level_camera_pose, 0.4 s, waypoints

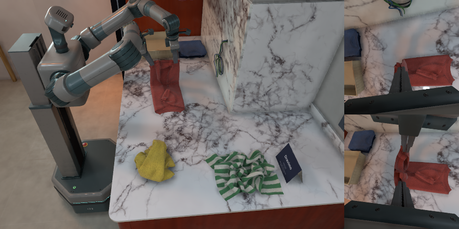R -125 765 1322, 32 90 29, 15 25 -96, 2. L 15 764 1345, 9 97 23, 15 21 -97, 2. Base. Camera 959, 0 66 75, 100 1 0
R469691581532590529515525404002 L504691586509597523515521403002 B500500500

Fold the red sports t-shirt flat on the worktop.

R472694560533588535514532406000 L507694566512595528514527405000
